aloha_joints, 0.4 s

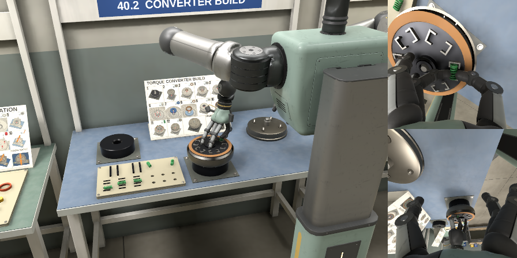R joints 99 40 -112 121 -53 3 -10, 432 -73 181, -2 34 -94, -100 0 2, 119, tips 0 -69 145, 23 103 129, 0 67 147, -23 103 129. L joints 97 32 -123 113 -70 -2 -72, 422 214 99, -9 16 -98, 49 -85 -18, 8, tips 0 15 129, 23 -79 145, 0 -10 130, -23 -77 145. Torso joints 844. Base. Camera -803 591 827, 86 -19 -47, -22 -97 -2
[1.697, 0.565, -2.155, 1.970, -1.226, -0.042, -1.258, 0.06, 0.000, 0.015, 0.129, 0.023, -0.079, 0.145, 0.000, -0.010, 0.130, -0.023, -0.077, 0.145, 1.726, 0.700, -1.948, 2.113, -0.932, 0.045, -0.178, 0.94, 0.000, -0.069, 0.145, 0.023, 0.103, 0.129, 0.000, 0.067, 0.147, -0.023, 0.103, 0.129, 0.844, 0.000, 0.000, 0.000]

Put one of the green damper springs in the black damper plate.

[1.714, 0.575, -2.144, 1.985, -1.242, -0.025, -1.238, 0.09, 0.000, 0.016, 0.129, 0.023, -0.078, 0.145, 0.000, -0.012, 0.131, -0.023, -0.077, 0.145, 1.726, 0.700, -1.948, 2.114, -0.932, 0.044, -0.178, 0.94, 0.000, -0.069, 0.145, 0.023, 0.103, 0.129, 0.000, 0.067, 0.147, -0.023, 0.103, 0.129, 0.844, 0.000, 0.000, 0.000]
